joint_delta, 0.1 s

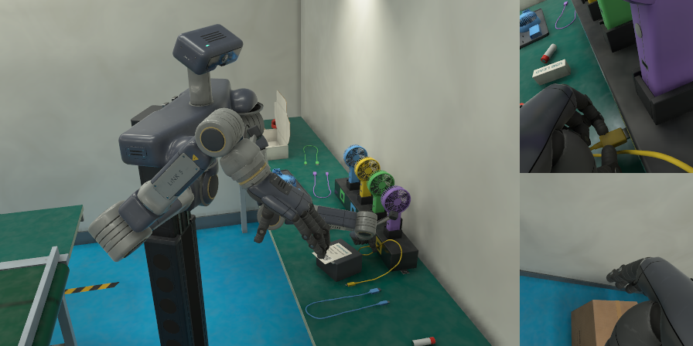R joints 92 101 -45 83 99 -98 -1, 383 -479 560, 0 0 -100, 100 0 0, 96, tips 15 -12 123, 21 106 124, 4 106 125, -13 107 122, -28 104 102. L joints -29 28 41 60 -62 -84 123, 501 315 37, 28 19 -94, 46 -89 -4, 5, tips 18 -33 107, 18 -60 109, 6 -46 62, -10 -43 56, -22 -42 51. Torso joints 693. Base. Camera 549 -1207 1051, -26 87 -43, 96 27 -4

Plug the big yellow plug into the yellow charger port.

R499500499499500500500500 L508508498492495508500495t504475484i506524483m500500500r500500500l500500500 B500500500
